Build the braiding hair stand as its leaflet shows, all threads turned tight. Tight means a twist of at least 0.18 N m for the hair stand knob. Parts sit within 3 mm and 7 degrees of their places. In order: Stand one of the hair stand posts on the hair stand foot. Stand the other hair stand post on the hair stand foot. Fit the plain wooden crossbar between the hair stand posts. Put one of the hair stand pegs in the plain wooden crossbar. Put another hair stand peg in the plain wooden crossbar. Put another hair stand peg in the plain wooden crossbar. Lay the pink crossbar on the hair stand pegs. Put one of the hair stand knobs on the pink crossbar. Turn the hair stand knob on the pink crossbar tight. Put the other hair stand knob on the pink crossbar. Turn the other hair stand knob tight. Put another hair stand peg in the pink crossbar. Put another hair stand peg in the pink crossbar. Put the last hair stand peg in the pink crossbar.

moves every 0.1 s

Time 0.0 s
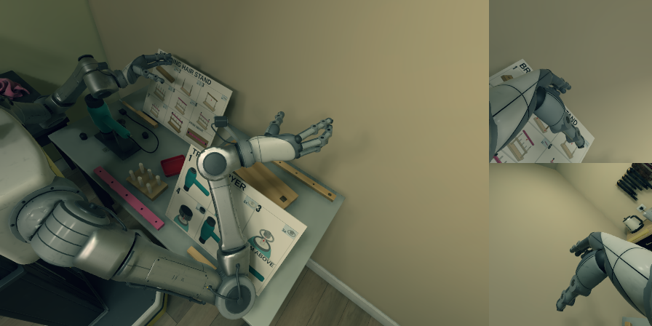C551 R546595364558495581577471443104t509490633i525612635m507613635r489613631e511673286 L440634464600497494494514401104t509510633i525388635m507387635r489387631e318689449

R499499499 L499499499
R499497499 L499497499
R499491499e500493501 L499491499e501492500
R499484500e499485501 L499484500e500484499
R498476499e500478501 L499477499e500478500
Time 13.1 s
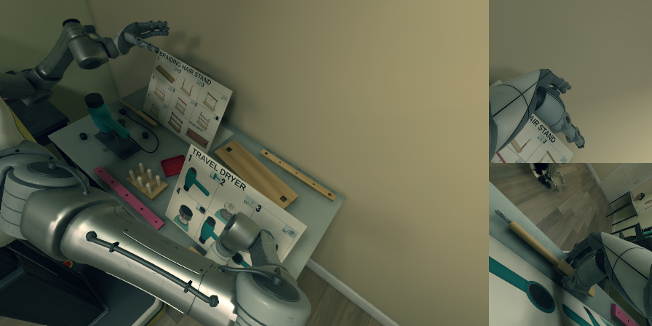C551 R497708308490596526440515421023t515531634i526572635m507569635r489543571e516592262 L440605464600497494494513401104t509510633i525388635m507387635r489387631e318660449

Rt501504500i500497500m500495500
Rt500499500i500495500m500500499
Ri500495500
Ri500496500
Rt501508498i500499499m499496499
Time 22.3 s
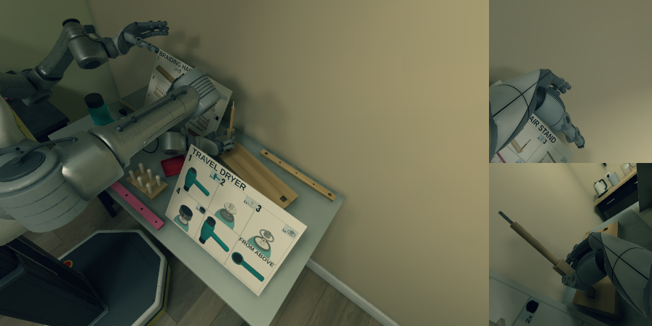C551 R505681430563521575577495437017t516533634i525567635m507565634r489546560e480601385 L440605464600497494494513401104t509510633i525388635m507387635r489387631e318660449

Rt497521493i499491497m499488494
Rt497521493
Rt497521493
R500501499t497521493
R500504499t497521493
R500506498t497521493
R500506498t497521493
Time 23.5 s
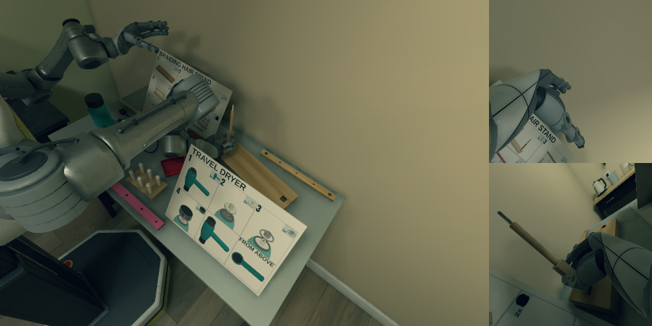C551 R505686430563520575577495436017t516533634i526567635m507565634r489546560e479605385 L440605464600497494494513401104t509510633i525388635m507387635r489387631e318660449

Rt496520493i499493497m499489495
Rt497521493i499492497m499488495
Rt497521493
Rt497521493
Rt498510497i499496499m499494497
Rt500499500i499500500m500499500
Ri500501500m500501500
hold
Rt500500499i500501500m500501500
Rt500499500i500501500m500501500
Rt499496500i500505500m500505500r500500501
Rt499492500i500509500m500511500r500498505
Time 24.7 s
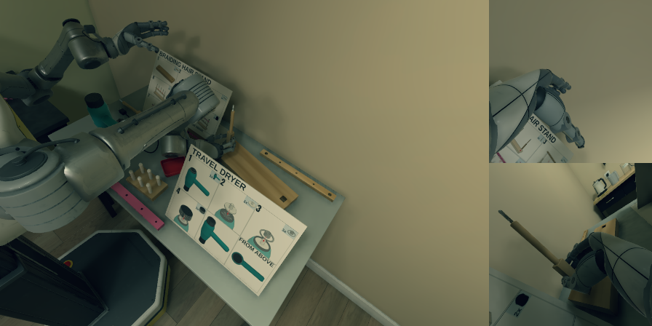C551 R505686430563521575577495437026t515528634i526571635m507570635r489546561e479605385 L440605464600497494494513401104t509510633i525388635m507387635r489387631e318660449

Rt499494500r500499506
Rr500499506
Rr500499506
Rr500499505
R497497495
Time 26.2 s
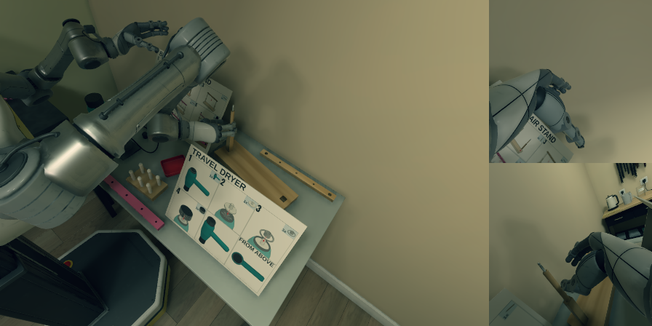C551 R502653418556540572582482446038t514523634i526578635m507578635r489544571e484569379 L440605464600497494494513401104t509510633i525388635m507387635r489387631e318660449

R531455486483495501500
R541466486483495502500
R548479486483495502500e521466456
R550492486483495502500e533486450
R550503487482495502500e541504447
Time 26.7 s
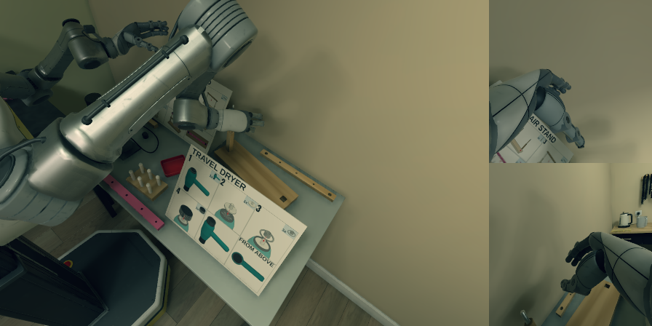C551 R524642412549563561587470462038t514523634i526578635m507579635r489544571e495547358 L440605464600497494494513401104t509510633i525388635m507387635r489387631e318661449

R550511489482495502500e538513453
R549517490482494502500e531518462
R545522492483494502500e523519474
R543526493483494502500e520523480
R542529494483494502500e517526487
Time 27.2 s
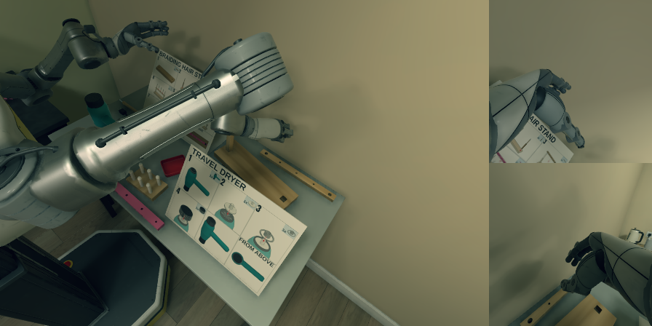C551 R548654408541581542591463482038t514523634i526578635m507579635r489544571e510554340 L440605464600497494494513401104t509510633i525388635m507387635r489387631e318660449

R542533493483495502500e516531490
R540537494483495502500e512532499
R538539495483495501500e510535503
R534542497484495501500e509540506
R530545496486495501500
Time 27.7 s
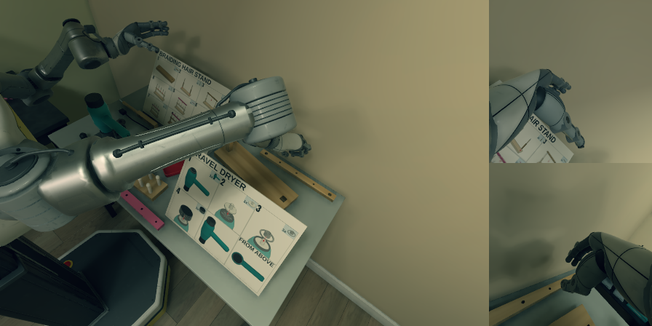C551 R568674405536591519593463501038t514523634i526578635m507579635r489544571e516571338 L440605464600497494494513401104t509510633i525388635m507387635r489387631e318660449

R525546497487496502500
R519546498489496501500
R512539500492497501500
R505529500495498500500
R501517500497499500500
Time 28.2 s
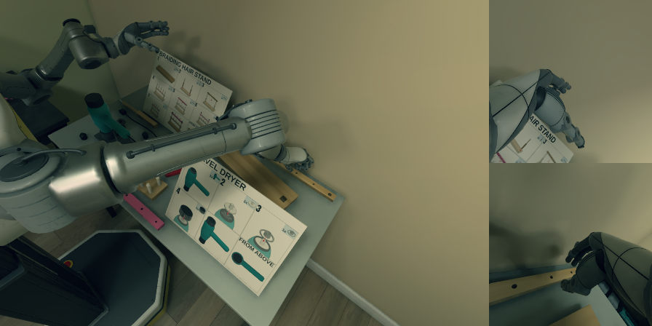C551 R576694404534594505593466512038t514523634i526578635m507579635r489544571e516587345 L441605464600497494494513401104t509510633i525388635m507387635r489387631e318660449

R499509499
hold
hold
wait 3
R498499500
hold
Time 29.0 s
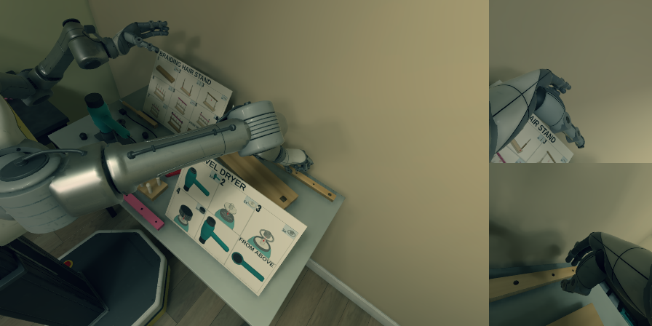C551 R576695404534594505593466513038t514523634i526578635m507579635r489544571e516589346 L440605464600497494494513401104t509510633i525388635m507387635r489387631e318660449

hold
hold
Rt500503500i500505501m499501501
Rt504521500i501522500m500512503r500499508
Rt509549491i503553489m499537504r498508536
Rt514569473i503560478m499566489r494553558
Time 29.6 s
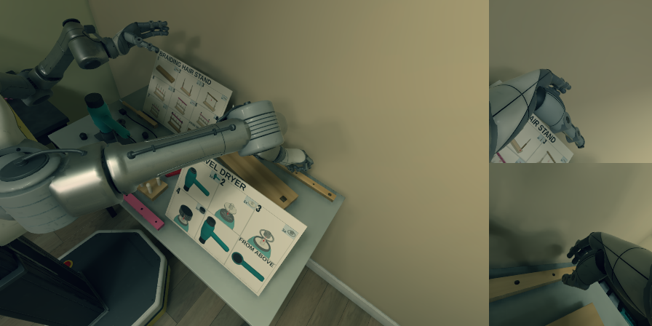C551 R575695405534594505593466513038t517544634i527603635m507593639r490542583e516589346 L440605464600497494494513401104t509510633i525388635m507387635r489387631e318660449

Rt513560468i501547475m498564479r492601534
Rt508533478i500522484m498547474r492602496
Rr498562474
Ri500500501m499506494r500521483
Rt499494501i496479516m499476516r501496504
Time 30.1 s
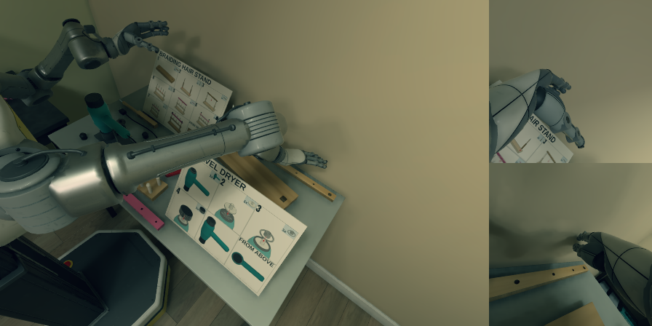C551 R575695404534594505593466512038t529601605i526646614m505663613r481655607e516590346 L440605464600497494494513401104t509510633i525388635m507387635r489387631e318660449

Rt497478497i493445525m499422519r503453523
Rt494458488i493417519m501393483r506404506
Rt494454483i496433507m503415452r507403464
Rt496468483i500456497m502462451r506439446
Rt499487489i501479495
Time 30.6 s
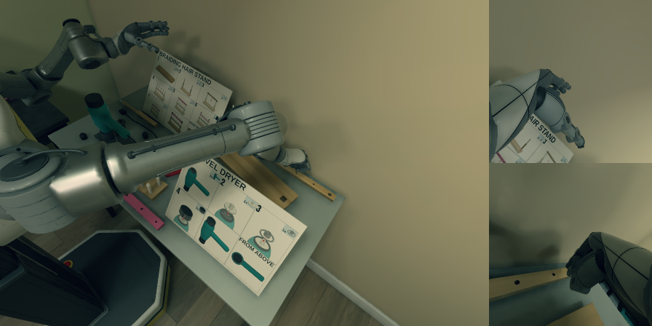C551 R575695405534594505593466513000t523553590i518560637m506548588r488545588e516589346 L440605464600497494494513401104t509510633i525388635m507387635r489387631e318660449

Rt500495497i500492498m500499492
Rt500498499i500498499m500500497r500500494
R501504501i500498500r500501495
R504512504i500499500
R506519506499500499500i500499500
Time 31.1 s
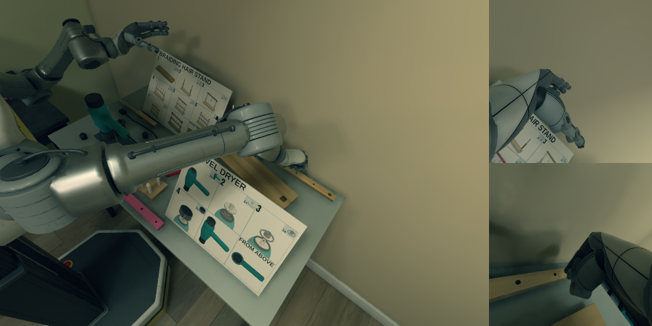C551 R576698406533594505593466513000t523548587i519551634m506547580r489543571e515592347 L440605464600497494494513401104t509510633i525388635m507387635r489387631e318660449

R507519506i500501500
R504516505
R502511502i500501500
R500508500
R498506498
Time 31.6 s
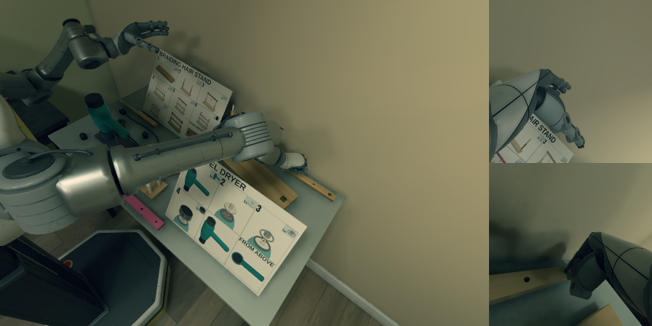C551 R579706408534594504593466513000t522548587i519549634m506547580r489543571e513601351 L440605464600497494494513401104t509510633i525388635m507387635r489387631e318660449

R494504501i500502501
R487503504
R481502507i499502501
R477503508i500499500
R475503508i500497499
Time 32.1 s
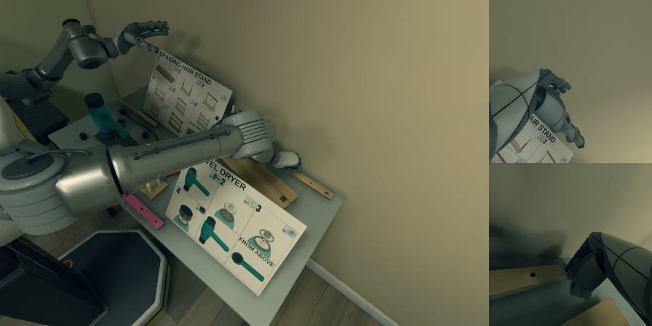C551 R572706410535594504593465513000t523548587i518557636m506547580r489543571e512601353 L440605464600497494494513401104t509510633i525388635m507387635r489387631e318660449

R474502509
R475502508i501494498
R478502508i501494498
R484502505
R491503502
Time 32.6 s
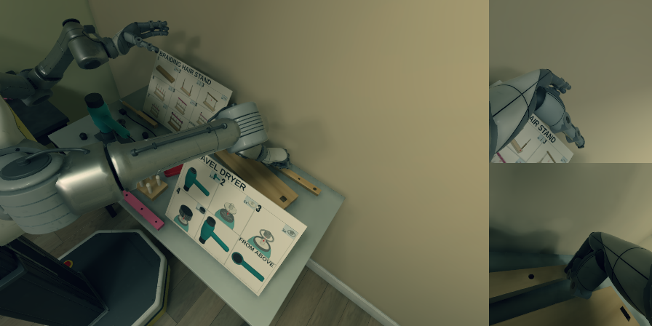C551 R562706414535594504593465513000t523548587i519551634m506547580r489543571e509599357 L440605464600497494494513401104t509510633i525388635m507387635r489387631e318660449

hold
hold
Ri500499500
Lr500502500
Ri500498499 Lr499521500
Li501500500r499555485
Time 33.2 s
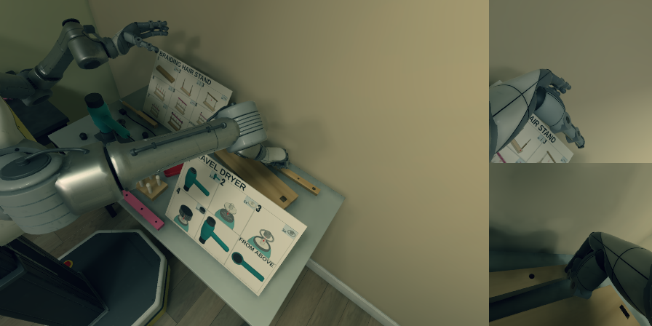C551 R561706414535594504593465513000t523548587i518553635m506547580r489543571e509599357 L440605464600497494494513401104t509510633i525388635m507387635r488393632e318660449

Ri501496499 Lr500563458
Ri500498499 Lr501544444
Lr502516457
Ri501495498
Lr501500494
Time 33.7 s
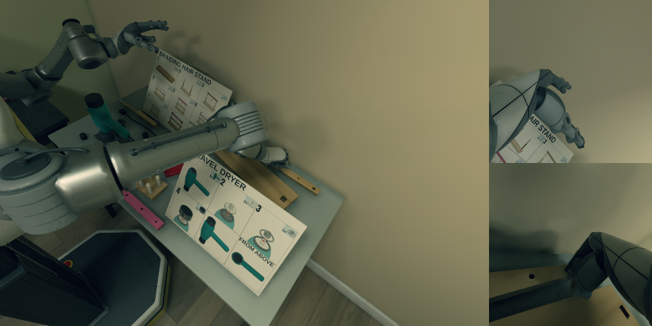C551 R561706414535594504593465513000t523548587i518554635m506547580r489543571e509599357 L440605464600497494494513401104t509510633i526388635m507387635r489457573e318660449

R498502499500500501500i501494498 L501498500t501496501i500502501m500502500
R497496499500500502500i501494498 L503494508495497502500t501493501i500506501m500505500e516503502
R497488499i500497499 L504491516490494503500t502490500i500509500m500508500e529505502
R499482499i500497499 L504497523487493505500t502490500i500508499m500510500e530503503
R499477499i500500501e501482498 L503506526485492506500t502490500i500505498m500511500e523499504
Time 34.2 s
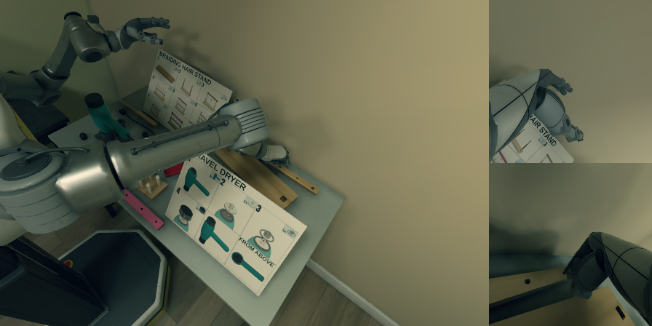C551 R561702414534594504593466513000t523548587i519550634m506547580r489543571e510595356 L442604470600500500500501400086t510499634i526398636m506396635r490457572e326662450

R497471497501498501500i500501501e503475495 L501513526484491506500t502490500i500505499m500511500e518498504
R496463495501496501500i500502501 L499517523484490506500t502490500i500507500m500511500e512494506
R494455490502494501500 L497519520484490506500t502489500i500510500m500511500e510493507
R491449486504493501500 L495519518484490506500t502490500i500511500m500511500e511495505
R487447480505492501500 L494519515484491506500t502490500i500511500m500511500e513498503
